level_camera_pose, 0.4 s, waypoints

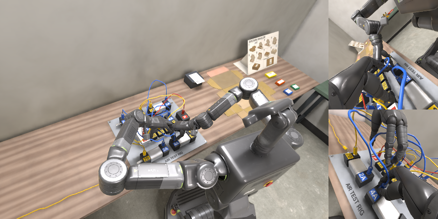R 158 970 610, -16 97 -19, -88 -5 47, 6, tips 15 37 124, 24 55 126, 5 61 125, -10 43 56, -22 42 51. L 69 894 587, 17 98 7, -91 19 -37, 96, tips 15 10 123, 21 -100 126, 4 -104 125, -13 -104 122, -28 -102 104. Base. Camera 1863, 7 76 64, 100 -10 0
R540742403484597481412495547006t500500500i500500500m500500500r500500500l500500500 L517724397517598507409519463096t500500500i500500500m500500500r500500500l500500500 B500500500

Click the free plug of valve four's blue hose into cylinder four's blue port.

R540742403484597481412495547011t500497500i499502500m500503499l501500501 L517707397517598507409519463071t500484501i500509499m500515500r500514500l501509504
